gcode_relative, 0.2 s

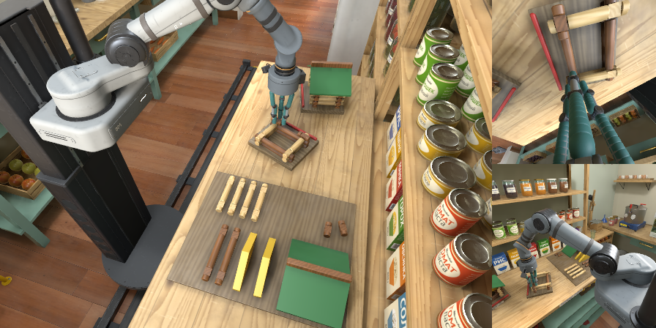R 527 338 75, 0 0 -100, 12 -99 0, 23. Base. Camera 668 -496 814, -20 61 -76, 95 30 -1

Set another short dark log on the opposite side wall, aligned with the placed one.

G91 G1 X0.3 Y0.2 Z-2.3 A0.0 B0.0 C0.0 S15.4
